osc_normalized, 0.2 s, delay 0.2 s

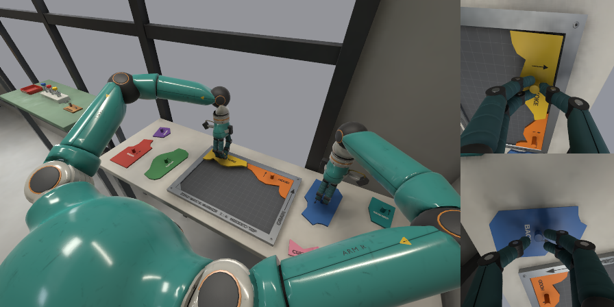R 529 -330 44, -3 0 -100, -99 16 3, 21, tips 0 -20 145, 12 19 146, -12 18 147. L 538 64 46, -9 -9 -99, 100 2 -10, 3, tips 0 10 145, 12 -11 147, -12 -8 146. Base. Camera 12 -284 597, 64 39 -66, 50 -86 -2

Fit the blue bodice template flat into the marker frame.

[0.000, -0.002, -0.015, 0.000, 0.000, 0.000, 0.83, 0.000, 0.012, 0.007, 0.000, -0.010, 0.007, 0.000, -0.015, 0.004, 0.005, 0.003, -0.024, 0.000, 0.000, 0.000, 1.00, 0.000, 0.007, 0.000, 0.000, -0.006, 0.000, 0.000, -0.012, 0.001, 0.000, 0.000, 0.000]
